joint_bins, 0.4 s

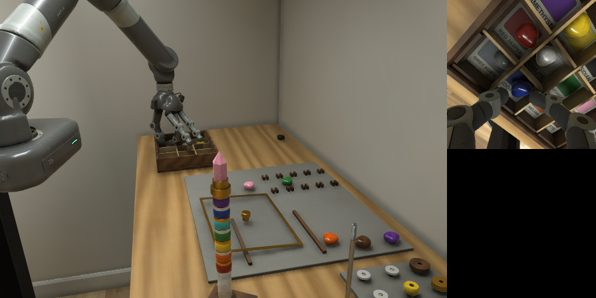R joints -73 45 -12 92 -5 56 75, 317 518 62, -2 -7 -100, 84 -54 3, 29, tips 0 -31 178, 30 126 156, 0 21 176, -30 126 155. Torso joints 744. Base. Camera 555 -752 486, -3 94 -35, 100 2 -3

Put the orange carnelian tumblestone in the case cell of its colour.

138 110 124 142 125 134 119 52 128 129 127 128 127 129 128 131 129 128 127 129 128 128 128 128
